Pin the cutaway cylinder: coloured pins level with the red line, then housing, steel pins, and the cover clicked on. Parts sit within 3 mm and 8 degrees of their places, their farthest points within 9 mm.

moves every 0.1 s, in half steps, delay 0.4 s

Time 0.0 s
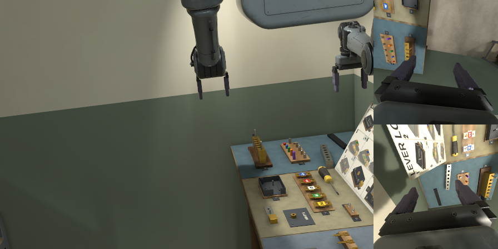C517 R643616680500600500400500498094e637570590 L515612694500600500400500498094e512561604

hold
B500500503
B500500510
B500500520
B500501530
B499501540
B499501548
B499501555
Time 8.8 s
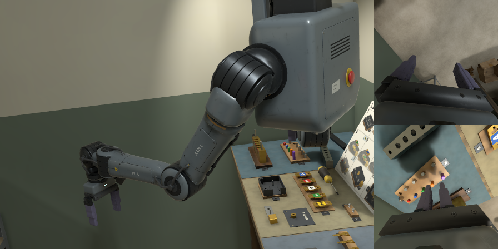C517 R593672712500600500454500411021e594635624 L415674584500600500442500419094e486622528

hold
hold
R497506488500488500500
R494516474500474500500
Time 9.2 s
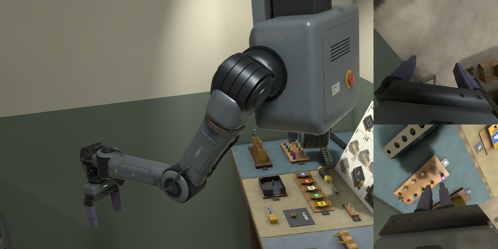C517 R593673712500600500454500411021e594636624 L415674584500600500442500419094e486623528

R493526471500470500500
R496530476500472500500
R499520486500480500500
R500508496
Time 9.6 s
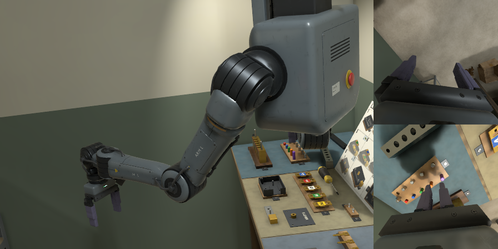C517 R593674711500600500460500408021e594637623 L415674584500600500442500419094e486623528

hold
hold
R498512500
R498524500
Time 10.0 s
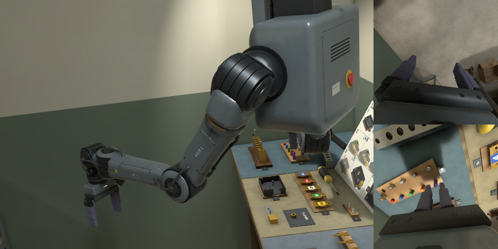C517 R592679706500600500477500403021e593638618 L415674584500600500442500419094e486623528

R500528498
R500522500
R500514500
hold
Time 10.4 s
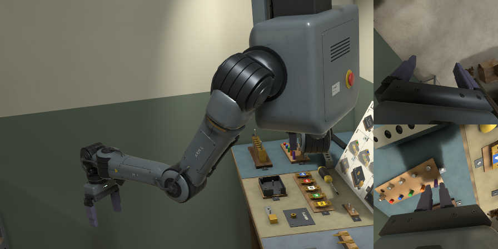C517 R592681706500600500477500403021e593638618 L415674584500600500442500419094e486623528

hold
hold
R500500500500500500479
hold
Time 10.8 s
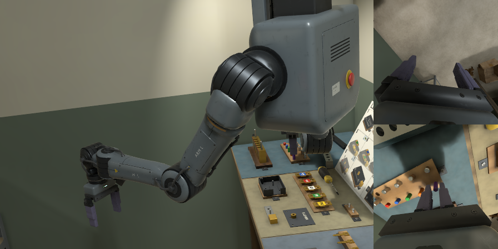C517 R592685706500600500477500403021e594638617 L415674584500600500442500419094e486623528

hold
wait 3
R500494500
R500484500
R493474509
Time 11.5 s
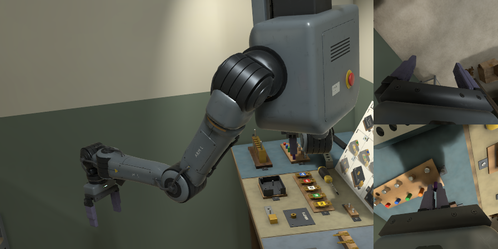C517 R592685706500600500477500403011e594638617 L415674584500600500442500419094e486623528

R480464522
R462456540
R447456555
R440456564
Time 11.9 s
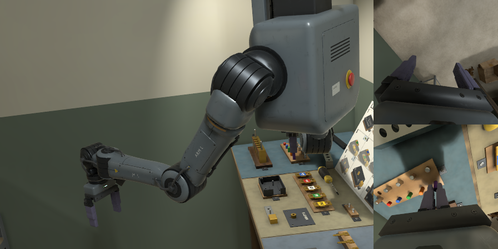C517 R592682706500600500477500403010e594638617 L415674584500600500442500419094e486623528

R440458566
R433464558
R420472546
R420486526
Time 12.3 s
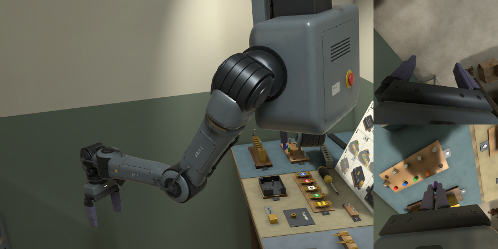C517 R582673716500600500477500403010e591635626 L415674584500600500442500419094e486623528

R434500508
R458508500
R482506500
hold
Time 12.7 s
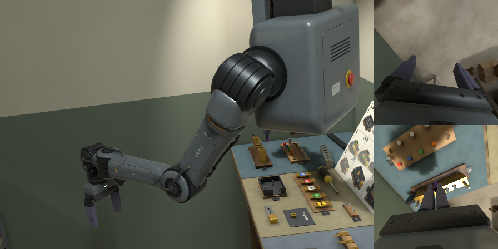C517 R566666727500600500477500403010e586628640 L415674584500600500442500419094e486623528

hold
hold
R500504498
R500510498502500498500
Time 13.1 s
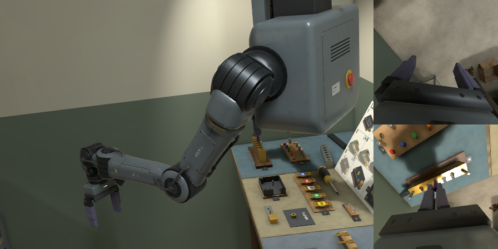C517 R558667728500600500477500403010e583626642 L415674584500600500442500419094e486623528

R500512500
R500512500
R500514500
R500518500
R500520500
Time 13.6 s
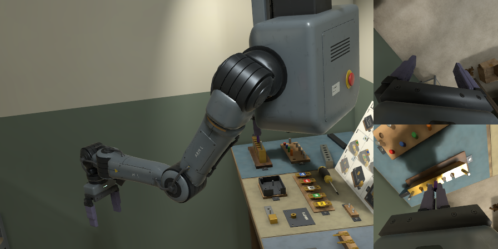C517 R558668728501600500477501403010e583626642 L415674584500600500442500419094e486623528

R500520500
R500520500
R502520500
R502514500
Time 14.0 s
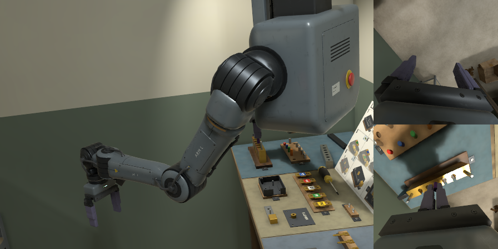C517 R558671728501600501477501403010e584626642 L415674584500600500442500419094e486623528

R500508500
hold
hold
hold
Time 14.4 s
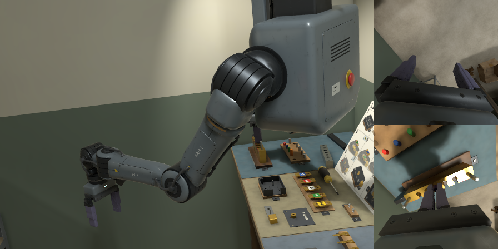C517 R558676728501600501477501403010e585627642 L415674584500600500442500419094e486623528

R500500502500500500510
hold
R500500500
hold
hold
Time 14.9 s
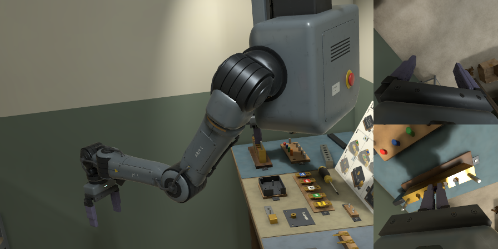C517 R558677728501600501477501403010e585627641 L415674584500600500442500419094e486623528

hold
R500496500
R500488500
R504482500500496500500
R512480497500488500500
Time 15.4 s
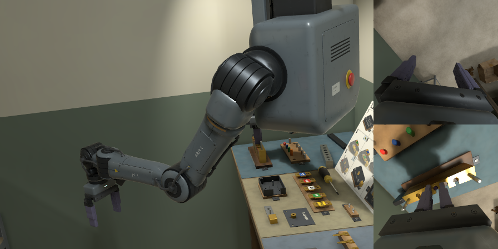C517 R558677728501600501477501403020e585627642 L415674584500600500442500419094e486623528

R525486492500478500500
R541500486498472500500
R549508483498468500500
R553510483500468500500
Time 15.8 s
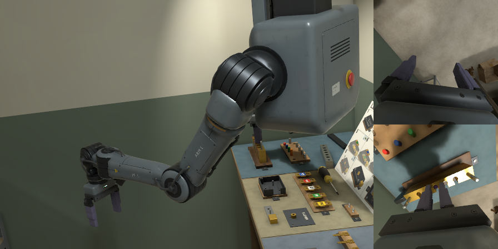C517 R558675728501600501478501402020e585627641 L415674584500600500442500419094e486623528

R553510483500468500500
R552510481500466500500
R551510483500468500500
R551510483500468500500
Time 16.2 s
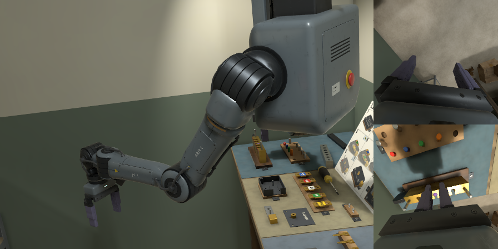C517 R568674725501600500502500400020e587630637 L415674584500600500442500419094e486623528

R553510483498468500500
R553510483498468500500
R543512486500472500500
R529516491500478500500
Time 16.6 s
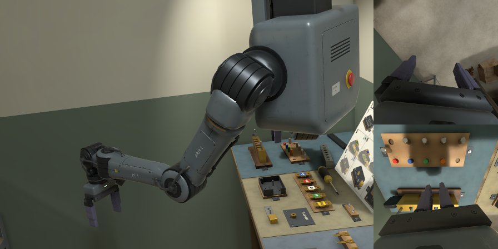C517 R578676721500600501524501403020e589632634 L415674584500600500442500419094e486623528

R516514495500486500500
R506506499500494500500
hold
hold
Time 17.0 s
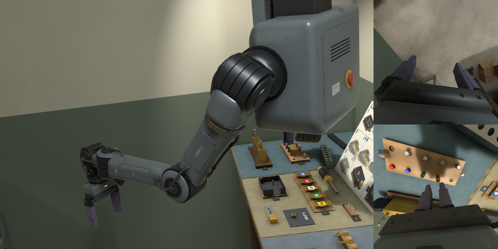C517 R589678718500600500546500411020e591633631 L415674584500600500442500419094e486623528

hold
R498512500
R498526500500498498500
R500528500
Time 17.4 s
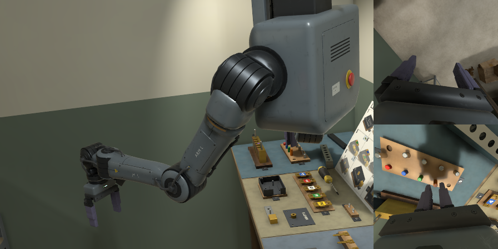C517 R592680717500600500552500415020e592633631 L415674584500600500442500419094e486623528

R500524500
R500514500
hold
hold
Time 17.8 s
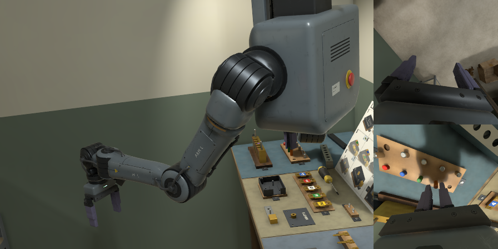C517 R591684718501600500553500415020e594634631 L415674584500600500442500419094e486623528

hold
R500500500500500500480
hold
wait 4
R500494500
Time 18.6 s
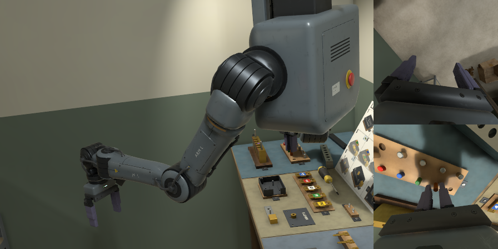C517 R591686717501600500553500415020e595634631 L415674584500600500442500419094e486623528

R500484500
R492474499500496500500
R482464498500488500500
R464458497500480500500
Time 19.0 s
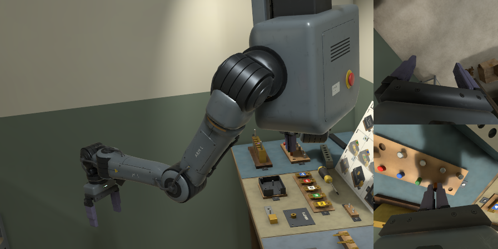C517 R591686717501600500553500415010e595634631 L415674584500600500442500419094e486623528

R441452495500472500500
R431452494498468500500
R433456494498466500500
R429464495500468500500
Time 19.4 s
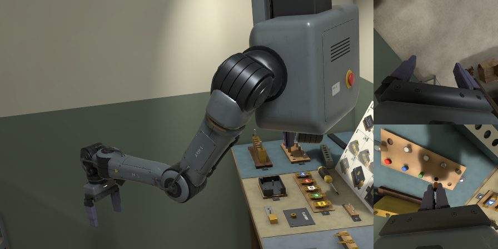C517 R589679717501600500558500419010e592633631 L415674584500600500442500419094e486623528

R419476496500470500500
R423490497500474500500
R442504499500478500500
R466508499500484502500
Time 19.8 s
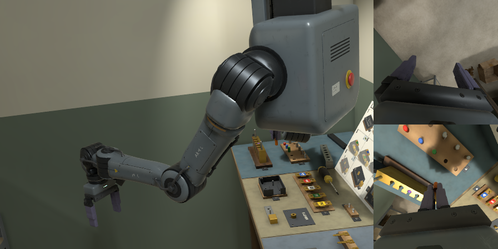C517 R574669716501600500576500435010e582631632 L415674584500600500442500419094e486623528

R488506499
hold
hold
hold
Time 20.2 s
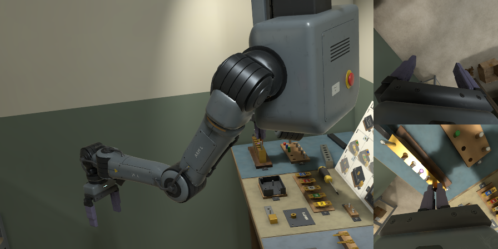C517 R559668715501600500587499451010e576629633 L415674584500600500442500419094e486623528

R500504500
R500510498500500498500
R500512498
R500512500
R500516500
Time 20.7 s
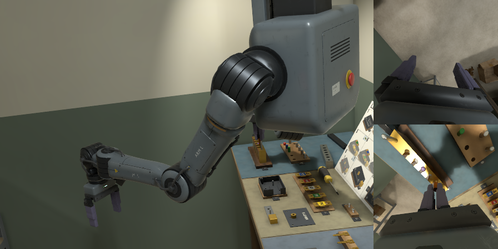C517 R558668715500600500588500452010e576629633 L415674584500600500442500419094e486623528

R500522500
R502524500
R502522500
R500514502
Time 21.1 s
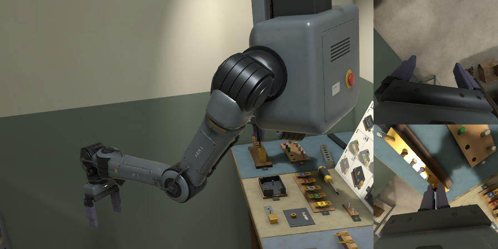C517 R558671715501600500588499452010e577630633 L415674584500600500442500419094e486623528

R498508500
R498504500
R500502500
hold
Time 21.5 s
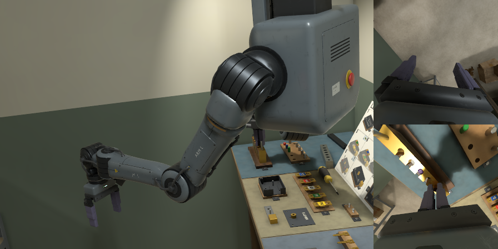C517 R558676715501600500588499452010e580631633 L415674584500600500442500419094e486623528

hold
R500500500500500500510
hold
hold
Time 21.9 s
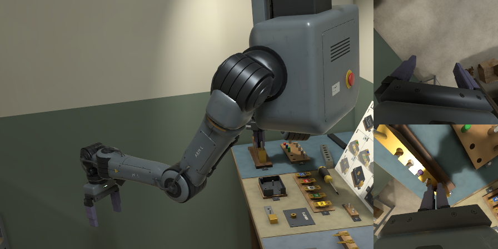C517 R558677715501600500588499452010e581631633 L415674584500600500442500419094e486623528

hold
hold
hold
R500494500
R500486500
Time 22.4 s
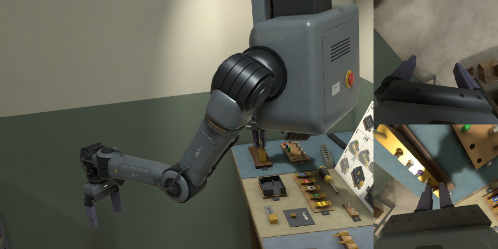C517 R558677715501600500588499452020e581631633 L415674584500600500442500419094e486623528

R513484505
R535488513
R561496524
R582510535
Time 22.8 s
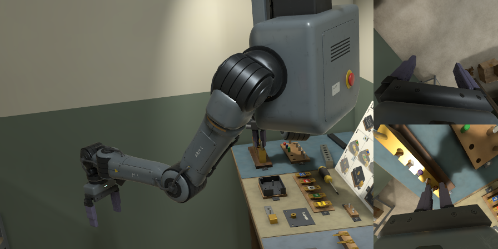C517 R558676715501600500588499452020e581631633 L415674584500600500442500419094e486623528

R594520539
R598522541500500502500
R586522534
R565524526
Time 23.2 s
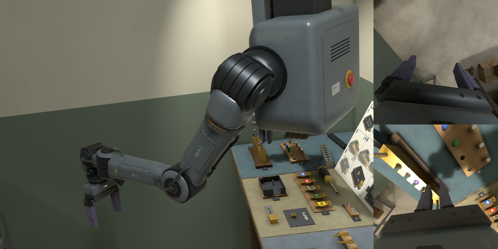C517 R568674719501600500588499452020e582630635 L415674584500600500442500419094e486623528

R538520515
R516510504
R502502502500500500500
hold
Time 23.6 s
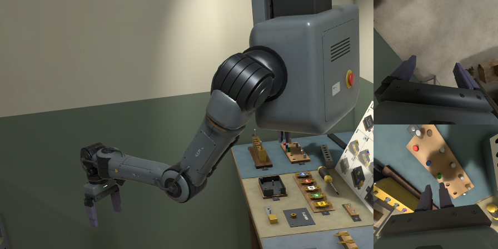C517 R589680728500600500588500452020e595627643 L415674584500600500442500419094e486623528

hold
hold
R500514498
R500526498
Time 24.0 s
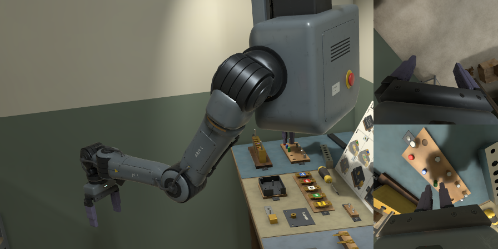C517 R591682729500600500588500452020e597626644 L415674584500600500442500419094e486623528

R500528500
R500524502
R500514500
hold
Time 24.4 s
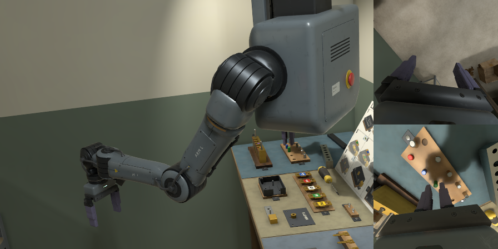C517 R591684729500600500588500452020e598626644 L415674584500600500442500419094e486623528

hold
hold
R500500500500498500480
hold
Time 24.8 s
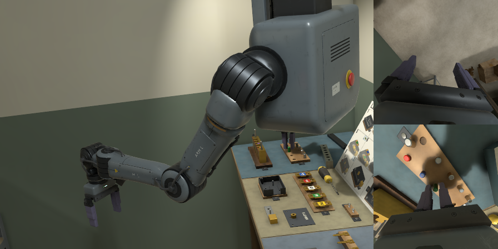C517 R591688729500600500588500452020e601626644 L415674584500600500442500419094e486623528

hold
hold
hold
hold
R500498500
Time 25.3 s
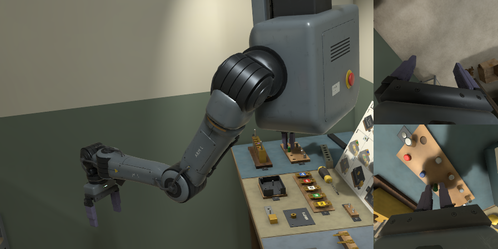C517 R591688729500600500588500453018e601626644 L415674584500600500442500419094e486623528

R500488500
R500476500
R496460500
R488446505
R463446515
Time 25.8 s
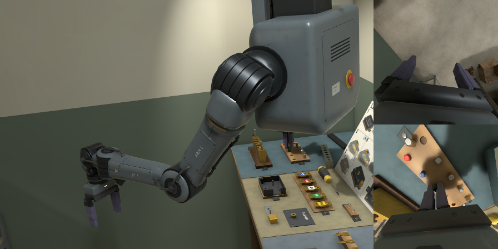C517 R591687729500600500588500453010e601626644 L415674584500600500442500419094e486623528

R438456524
R422468529
R417478532
R415482532
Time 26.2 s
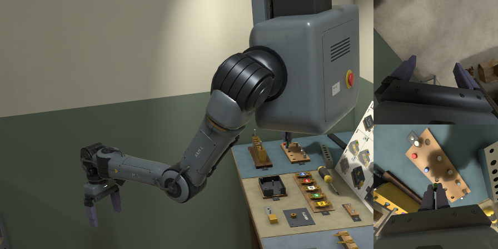C517 R587676730500600500588500453010e594625646 L415674584500600500442500419094e486623528

R419484532
R432492526
R450500519
R475504508
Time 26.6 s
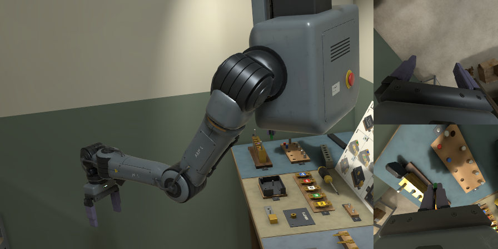C517 R571671736500600500588500453010e589620651 L415674584500600500442500419094e486623528

R492502503
hold
hold
R500504500
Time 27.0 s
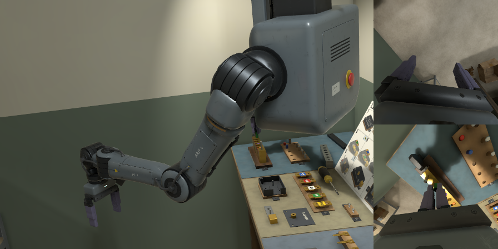C517 R558670741500600500588500453010e585612659 L415674584500600500442500419094e486623528

R502510498
R502512498
R500512500
R500514500
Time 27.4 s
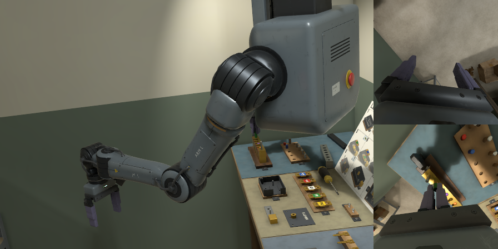C517 R557670741500600500588500453010e585612659 L415674584500600500442500419094e486623528

R500516500
R500518500
R502516500
R500512500
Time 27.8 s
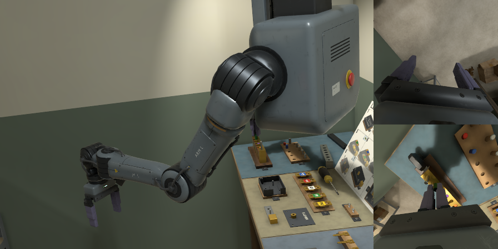C517 R558673741500600500588500453010e586612659 L415674584500600500442500419094e486623528

R500508500
hold
hold
hold
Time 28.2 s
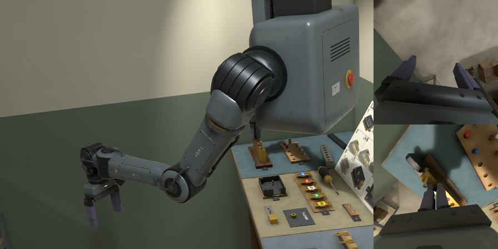C517 R558676741500600500588500453010e587612659 L415674584500600500442500419094e486623528

R500500500498500500510
hold
hold
hold
hold
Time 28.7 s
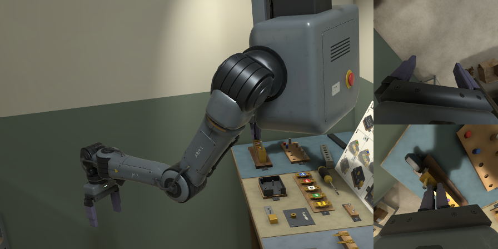C517 R558677741500600500588500453010e587612659 L415674584500600500442500419094e486623528

hold
R500496500
R500488500
R500470500
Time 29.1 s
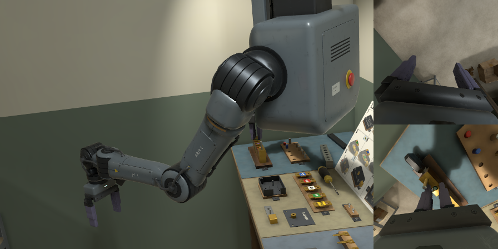C517 R558677741500600499588500453020e587612660 L415674584500600500442500419094e486623528

R500448500
R510436501
R528434501
R554456501
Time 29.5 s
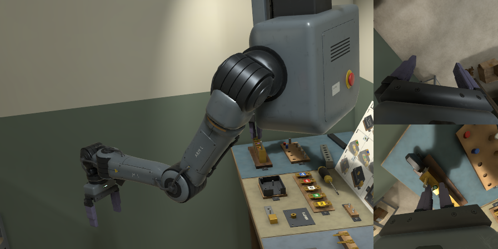C517 R558675740500600499588500453020e586612659 L415674584500600500442500419094e486623528

R576496499
R582532496
R574554497
R568564496
